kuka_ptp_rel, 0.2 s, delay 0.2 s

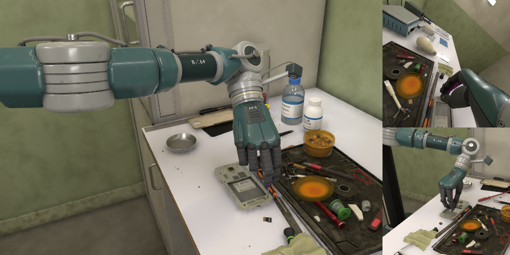R joints 89 25 -105 46 62 -103 128, 669 -336 60, 2 -16 -99, -29 -95 15, 0, tips 15 40 125, 24 54 126, 7 56 125, -10 41 61, -21 40 55. Torso joints 576. Camera 398 -757 447, 26 83 -49, 94 -33 -8

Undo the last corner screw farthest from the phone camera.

PTP_REL {A1 -0.17, A2 0.07, A3 0.02, A4 0.02, A5 -0.07, A6 0.13, A7 0.07}
